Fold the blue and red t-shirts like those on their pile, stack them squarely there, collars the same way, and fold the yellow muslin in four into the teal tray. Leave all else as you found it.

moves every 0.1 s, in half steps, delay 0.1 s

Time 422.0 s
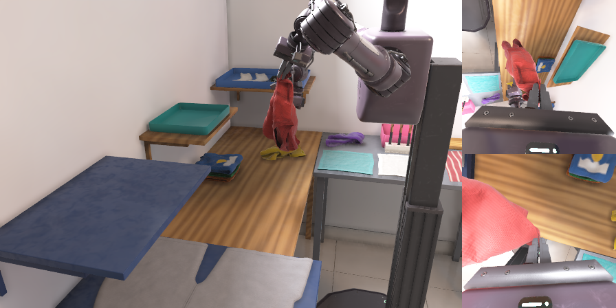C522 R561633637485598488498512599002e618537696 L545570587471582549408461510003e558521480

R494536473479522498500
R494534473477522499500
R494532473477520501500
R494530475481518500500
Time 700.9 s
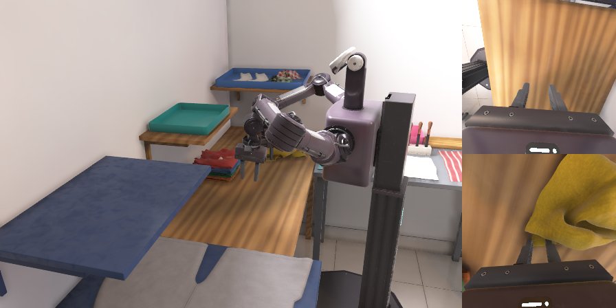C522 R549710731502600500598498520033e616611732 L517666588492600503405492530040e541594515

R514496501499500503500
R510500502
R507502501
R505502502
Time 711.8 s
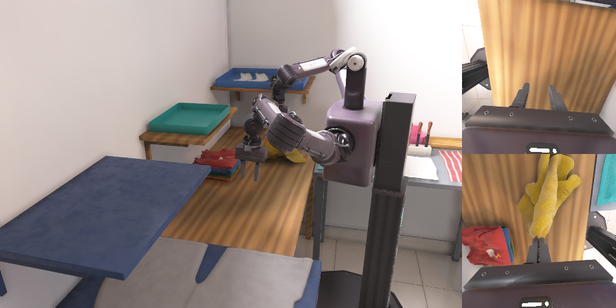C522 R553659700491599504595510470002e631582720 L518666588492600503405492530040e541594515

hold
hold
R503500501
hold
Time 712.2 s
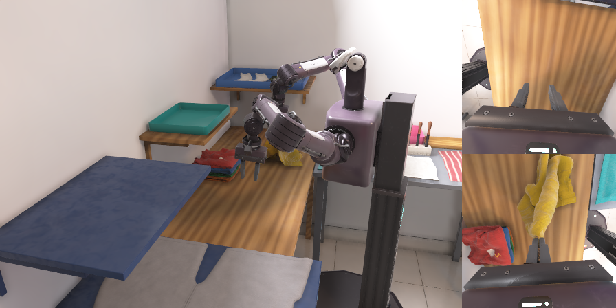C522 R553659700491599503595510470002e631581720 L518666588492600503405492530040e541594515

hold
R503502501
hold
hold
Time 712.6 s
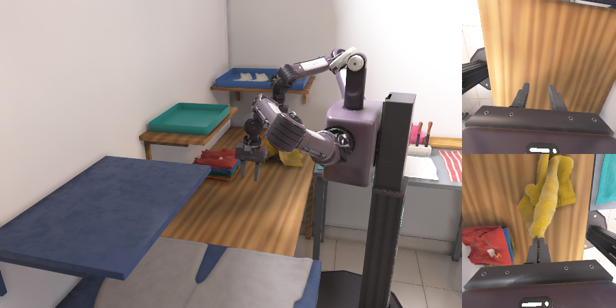C522 R553659700491599503595510470002e631581720 L518666588492600503405492530040e541594515

hold
R502496499 L502498499
R502490499e496492500 L502492499e497488504
R503482501e496484500 L503482501e497478504
R503474501e496474500 L503474501e497470504
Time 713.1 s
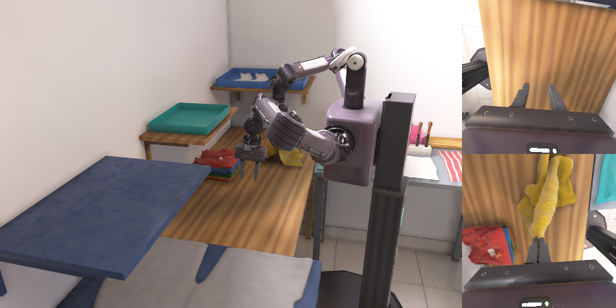C522 R553658700491599503595510470002e631581720 L517665588492600503405492530040e541593515

R503468501e496468500 L504466498e497466504
R502460499e495460498 L502458499e497458504
R502452499e496456497 L502452499e498454505
R502444499e498454496 L502444499e500452504
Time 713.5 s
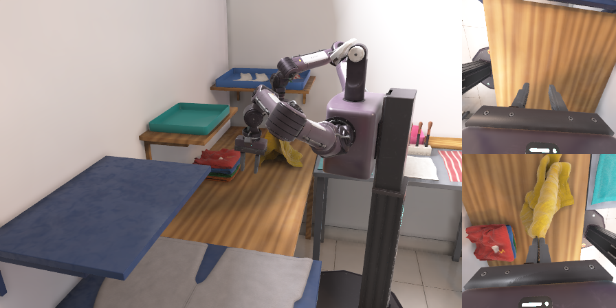C522 R553650700491599503595510470002e631574720 L518656588492600503405492530040e541586515

R503450501e496456497 L502450499e498454505
R503454501e496458500 L503454501e498454505
R502458499e496458500 L503458501e497456504
R502458499e495458498 L502458499e497456504
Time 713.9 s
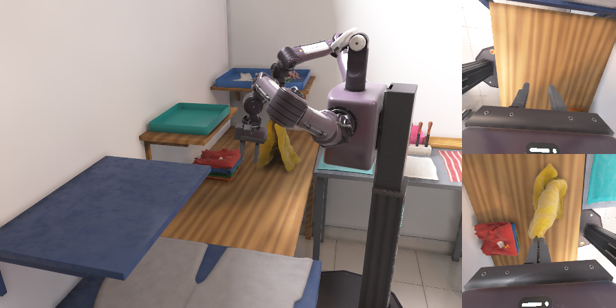C522 R553639701491599503595510470002e631564720 L518646588492600503405492530040e542576515

R502456499e496458497 L504458498e497456504
R502458499e496460500 L504458498e497458504
R504458498e496460500 L502458499e497456504
R504456500e497458499 L503456501e498454505
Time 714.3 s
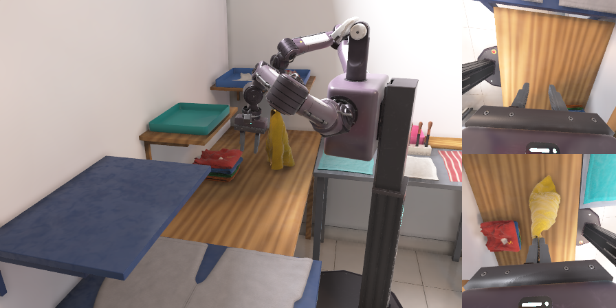C522 R553630700491599503595510470002e631555720 L518637588492600503405492530040e542567515

R503458501e496458497 L503456501e497456506
R502460499e495460498 L502460499e496458505
R502458499e495458498 L502460499e497458504
R502456499e496458500 L502456499e497456504
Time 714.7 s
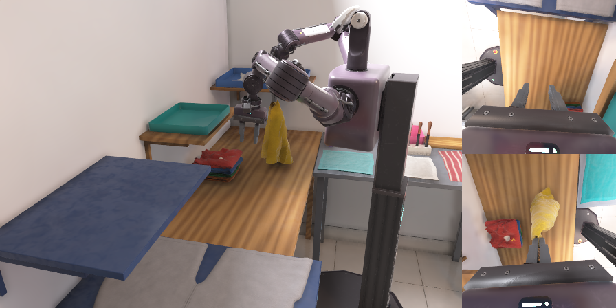C522 R553620700491599503595510470002e631543720 L517626588492600503405492530040e542555515

R503456501e496458500 L504456498e497454504
R503456501e496456500 L504456500e497454504
R504454500e496456497 L503454501e498454505
R504456498e496458497 L502456499e498456505
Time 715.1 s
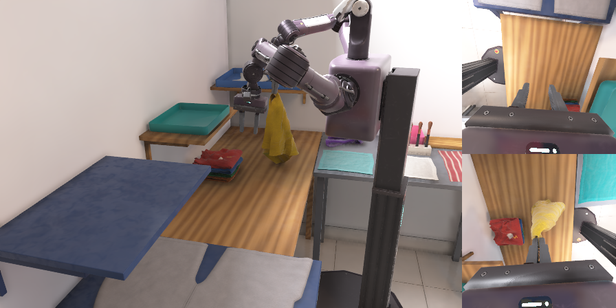C522 R553611700491599503595510470002e631536720 L518618588492600503405492530040e542548515

R502460499e496460500 L502460499e497458504
R502458499e496460500 L504458498e496456505
R503456501e496458500 L504456500e497454504
R503456501e495456498 L503456501e497454504
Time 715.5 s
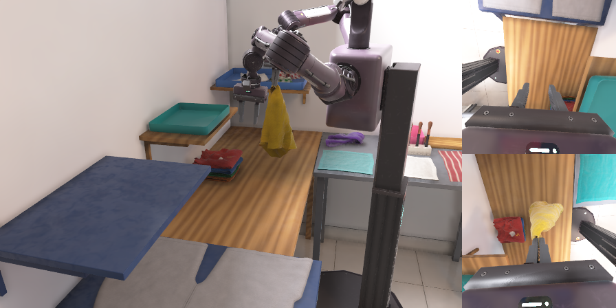C522 R553602700491599503595510470002e631527720 L518609588492600503405492530040e542539515

R504458498e495458498 L502458499e496456505
R504464498e496460500 L502464499e496458505
R503472501e494464501 L502470499e496460505
R503480501e494476501 L504478500e496472505
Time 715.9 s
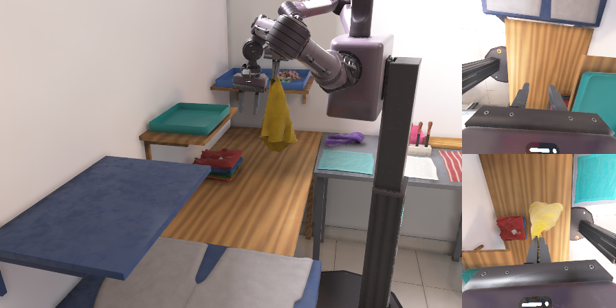C522 R553594700490599503595510470002e631517720 L517600588492600503405492530040e542529515

R504488500e496488500 L504488500e497486504
Le497496504
R502498499
R502498499
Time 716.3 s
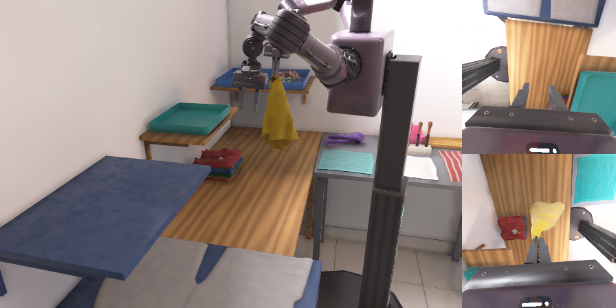C522 R553592700491599503595510470002e631514721 L518598588492600503405492530040e541526515

hold
hold
hold
hold
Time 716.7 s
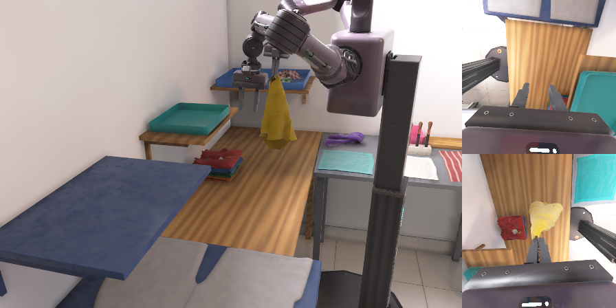C522 R553592700491599503595510470002e631514720 L518598588492600503405492530040e541526515

hold
hold
hold
B495504505
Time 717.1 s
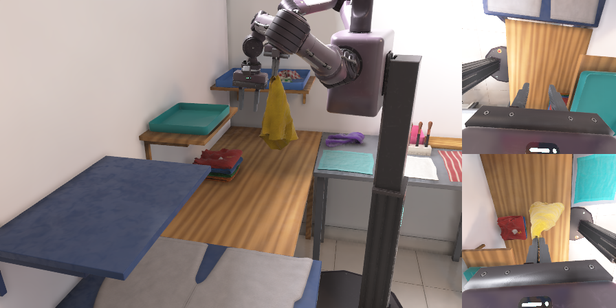C522 R553592700491599503595510470002e631514720 L518598588492600503405492530040e541526515

B485513514
B473523525
B464531534
B459535539
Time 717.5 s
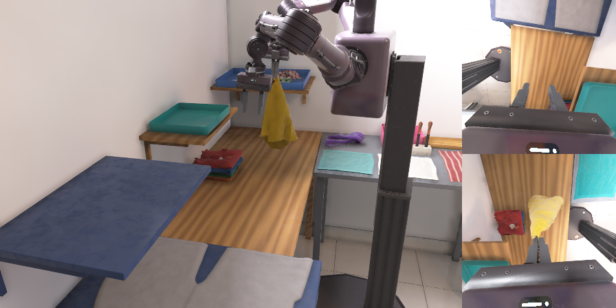C522 R551593689491600502596510475002e630514713 L522598575492600501404492525040e548526503

B458536540
B462532535
B471524527
B483514517
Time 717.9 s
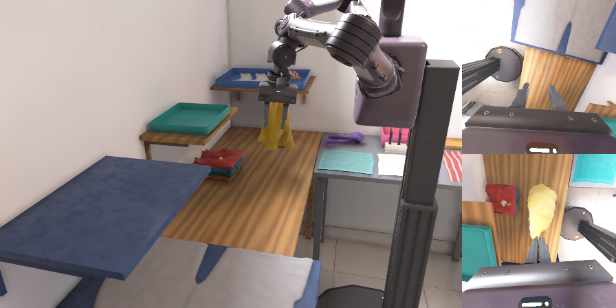C522 R553591653490599503598510486002e626514691 L537598537491600503401491514040e569526473

hold
hold
hold
L501500496
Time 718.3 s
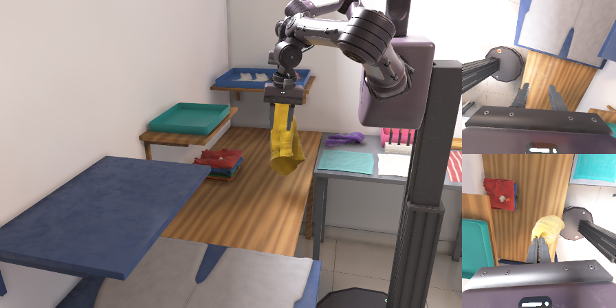C522 R552592653490600501599510487002e625514686 L538598536492600501401492512040e575525468

hold
hold
hold
hold
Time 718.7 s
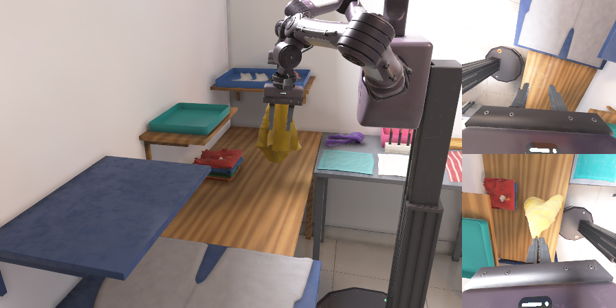C522 R553592651490599502599510488002e625514686 L539598534492600502401491512040e575526467

hold
hold
hold
hold
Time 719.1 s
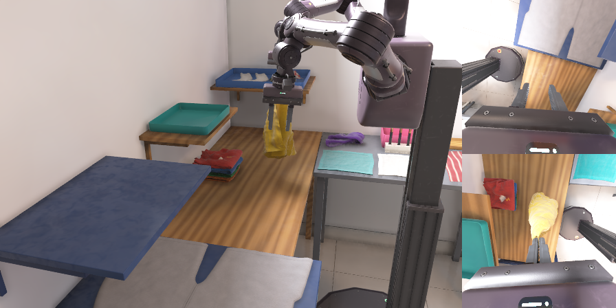C522 R552592652490600501599510488002e625514685 L538598535492600501401492512040e575526467

hold
hold
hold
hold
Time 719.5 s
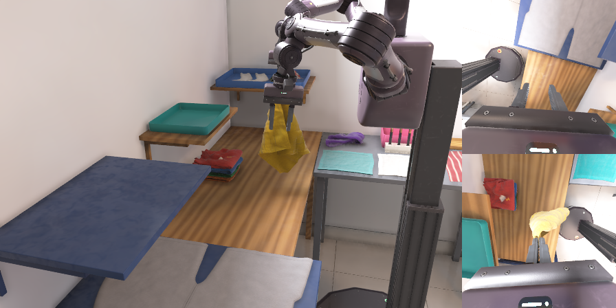C522 R552592651490599502599510488002e625514686 L538598534492600501401491512040e575526467

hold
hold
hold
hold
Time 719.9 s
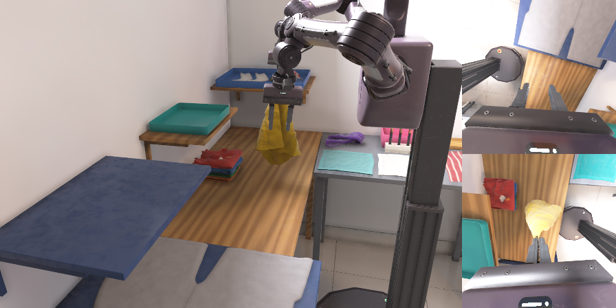C522 R552592652490600502599510488002e625514686 L538598535492600501401492512040e575526467

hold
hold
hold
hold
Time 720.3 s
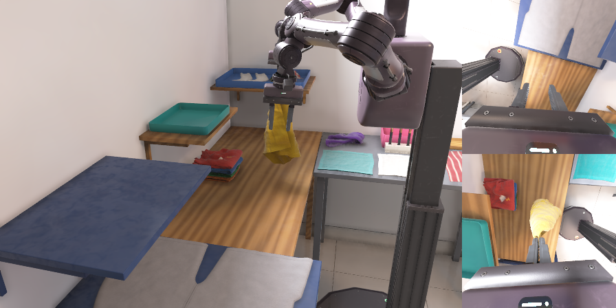C522 R552592651490599502599510488002e625514686 L538598534492600501401492512040e575526467

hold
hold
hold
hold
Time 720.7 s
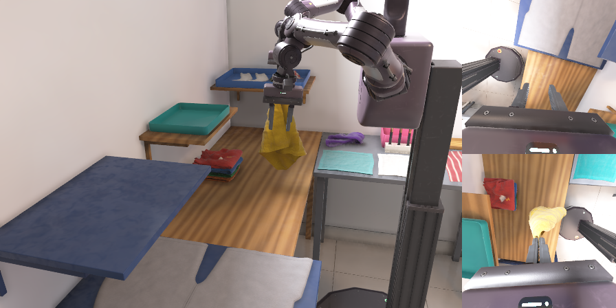C522 R552592651490599502599510488002e625514686 L538598534492600501401492512040e575526467

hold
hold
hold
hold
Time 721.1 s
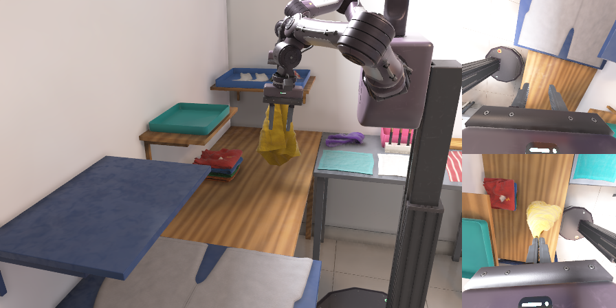C522 R552592651490599502599510488002e625514686 L538598534492600501401492512040e575526467

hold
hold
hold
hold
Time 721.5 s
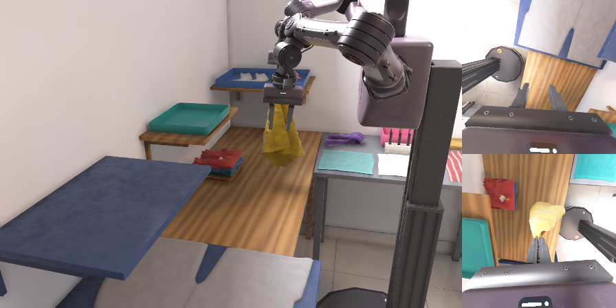C522 R552592651490599502599510488002e625514686 L538598534492600501401492512040e575526467

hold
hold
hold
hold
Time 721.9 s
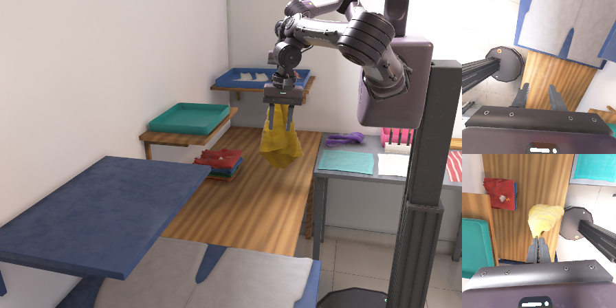C522 R552592651490599502599510488002e625514686 L538598534492600501401492512040e575526467

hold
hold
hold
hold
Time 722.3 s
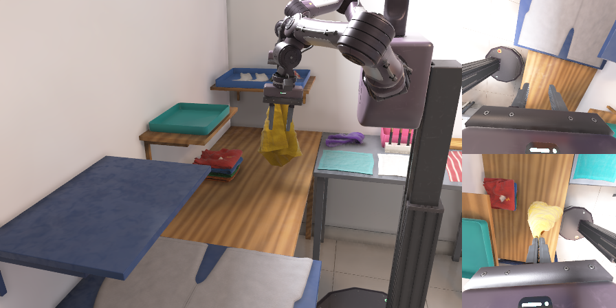C522 R552592651490599502599510488002e625514686 L538598534492600501401492512040e575526467

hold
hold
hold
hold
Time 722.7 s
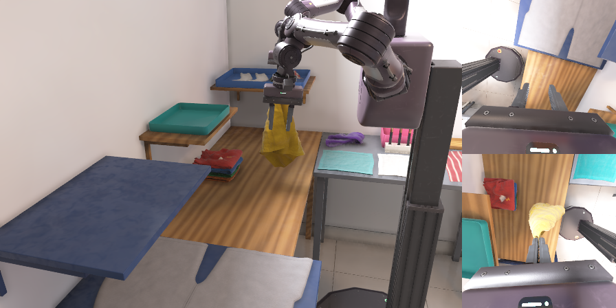C522 R552592651490599502599510488002e625514686 L538598534492600501401492512040e575526467

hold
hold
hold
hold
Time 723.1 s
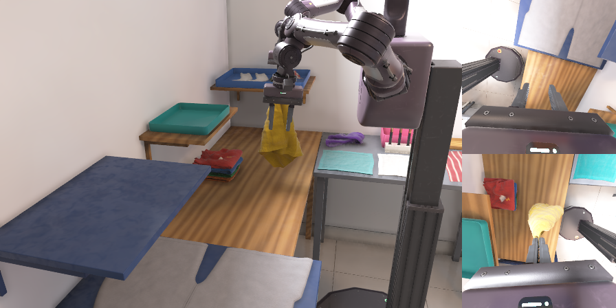C522 R552592651490599502599510488002e625514686 L538598534492600501401492512040e575526467

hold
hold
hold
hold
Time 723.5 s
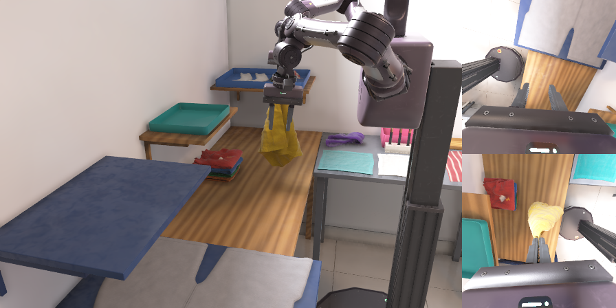C522 R552592651490599502599510488002e625514686 L538598534492600501401492512040e575526467

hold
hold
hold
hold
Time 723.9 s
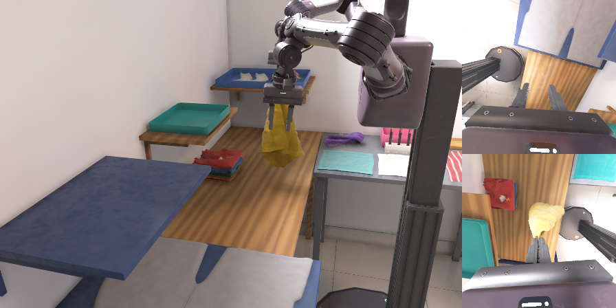C522 R552592651490599502599510488002e625514686 L538598534492600501401492512040e575526467

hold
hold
L503508503504502499500
L502518506510504497500
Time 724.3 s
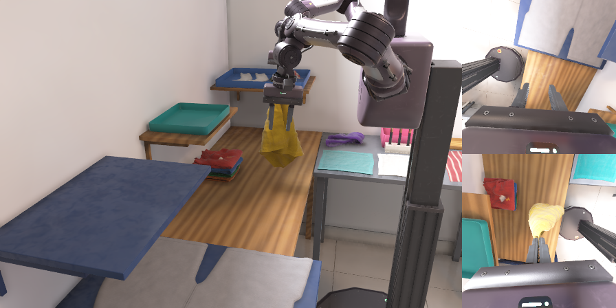C522 R552592651490599502599510488002e625514686 L538598535492600502401492512040e575526467

L499528511515504493500
L497538516519506492500
L498546520522508491500e492558480
L499550525526510490500e492566480
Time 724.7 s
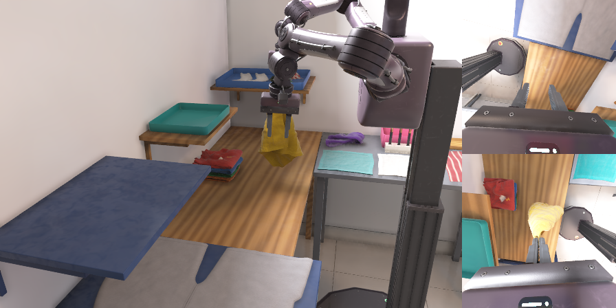C522 R552592651490599502599510488002e625514686 L537606538497599514401495516040e575533463

L501552529528510489500e497558482
L501550531528510489500e498546488
L504548534528510489500e496544493
L504546534528510489500e494540495
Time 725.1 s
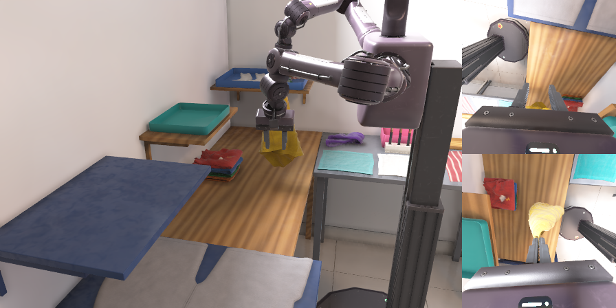C522 R552592651490599502599510488002e625514686 L537617544508594534403500523040e574546459

L505544536527508492500e494532500
L506542538525504492500e492524500
L506540540525500492500e492524500
L507540542525500494500e490524507
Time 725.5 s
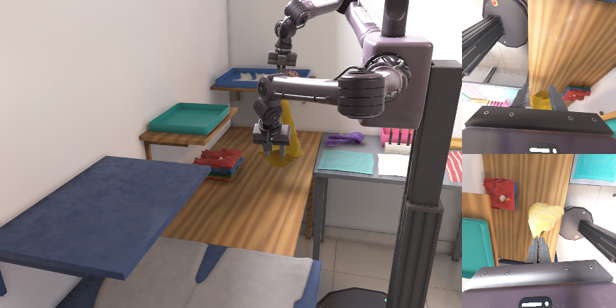C522 R552592651490599502599510488002e625514686 L538628552517584551404502528040e573553459

L509540548525500494500e483518512
L510540551525500494500e476510516
L513538555525500494500e472512517
L513538557525500494500e469522520
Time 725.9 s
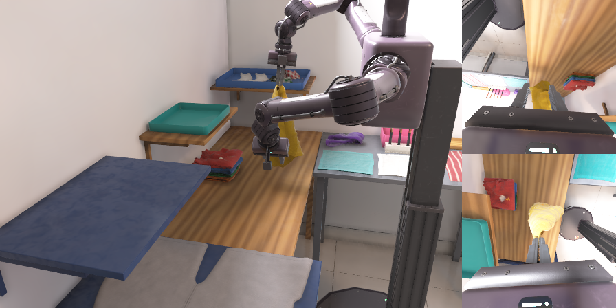C522 R552592651490599502599510488002e625514686 L539637562521572566404501529040e570557460

L515536560525500492500e465528528
L515534562525500492500e458528532
L516534566525502494500
L518534570525500494500
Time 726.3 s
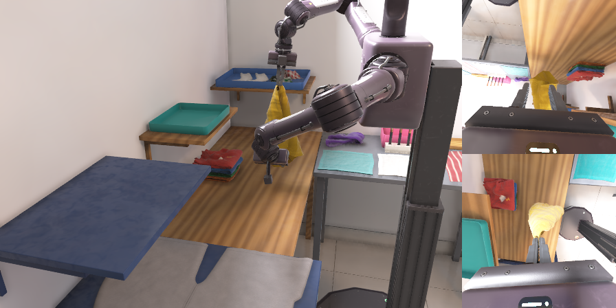C522 R552592651490599502599510488002e625514686 L541645576525557578404501529040e563563466

L521530573525500494500
L521528573525500494500
L519526567523500493500
L518522559519500494500
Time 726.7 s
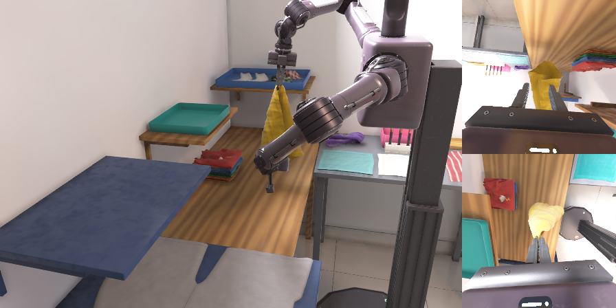C522 R552592651490599502599510488002e625514686 L545653591528541587405500530040e555572475

L515516548514500498500
L512510532510500499500
R504498499 L507504515
L504500505502500499500
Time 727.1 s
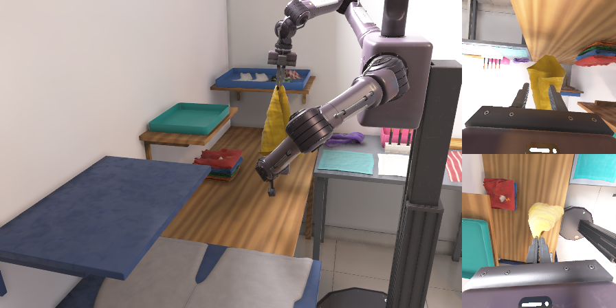C522 R552592652490599501599510488002e625514686 L548656600529531590405500530040e551581482

hold
hold
R502498499500504500500 L502498499500500500494
R502500499500508500500 L500498500
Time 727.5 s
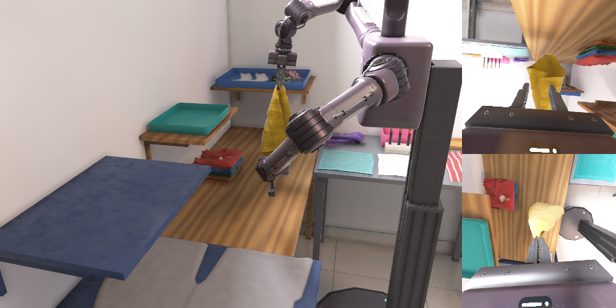C522 R552592651490599502599510487002e625514686 L547656600529531591405500530040e551582483

R502500499500512500500 L500498500502500499500
R504498499498516501500 L501498502
R504498499498520501500 L499498503504500499500
R504498501498524501500 L499496503504500499500
